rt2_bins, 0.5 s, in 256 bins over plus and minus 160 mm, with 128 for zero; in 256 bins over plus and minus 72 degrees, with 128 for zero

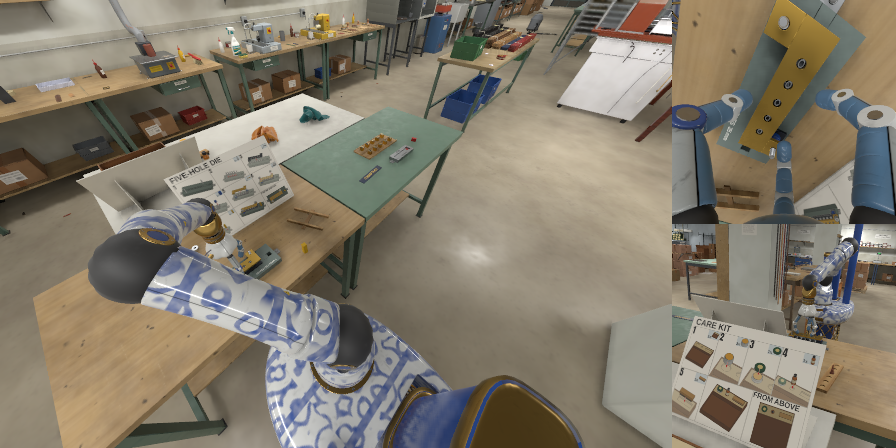R 520 43 81, -6 2 -100, 100 0 -6, 71, tips 0 -43 147, 37 22 147, -38 22 147. Base. Camera -7 94 761, 44 -48 -76, -74 -68 0

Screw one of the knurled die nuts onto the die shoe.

0 129 127 134 128 125 129 133 128 130 128 126 127 128 130 127 128 128 128 128
